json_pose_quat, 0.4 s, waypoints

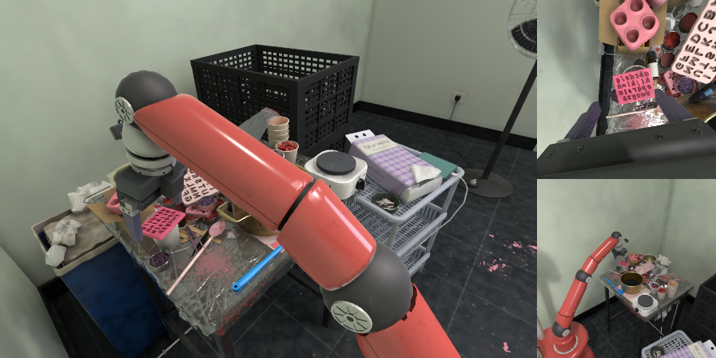R 637 111 108, 25 9 -96, 32 -95 0, 94. Camera 218 248 445, 57 -59 -57, -74 -67 -5
{"arm": {"position": [0.637, 0.111, 0.108], "rotation": [0.022, -0.977, -0.163, -0.134], "gripper": 0.094}}

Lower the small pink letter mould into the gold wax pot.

{"arm": {"position": [0.647, 0.106, 0.103]}}
